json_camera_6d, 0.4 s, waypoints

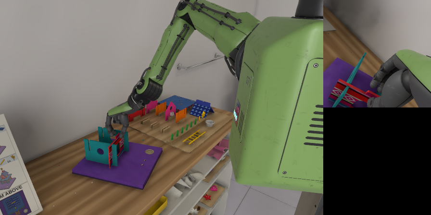R -165 97 868, -12 91 39, -94 -23 27, 18, tips 15 30 125, 24 63 126, 6 64 126, -10 40 66. Base. Camera 1439, 3 -92 -39
{"arm": {"position": [-0.165, 0.097, 0.868], "rotation": [-0.334, 0.334, -0.882, -0.936, -0.233, 0.266], "gripper": 0.018, "thumb": [0.015, 0.030, 0.125], "index": [0.024, 0.063, 0.126], "middle": [0.006, 0.064, 0.126], "ring": [-0.010, 0.040, 0.066]}, "base": [0.000, 0.000, 0.000]}

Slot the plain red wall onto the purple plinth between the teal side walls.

{"arm": {"position": [-0.164, 0.087, 0.864], "rotation": [-0.333, 0.333, -0.882, -0.936, -0.233, 0.265], "gripper": 0.018, "thumb": [0.015, 0.030, 0.125], "index": [0.024, 0.063, 0.126], "middle": [0.006, 0.063, 0.126], "ring": [-0.010, 0.040, 0.066]}, "base": [0.000, 0.000, 0.000]}
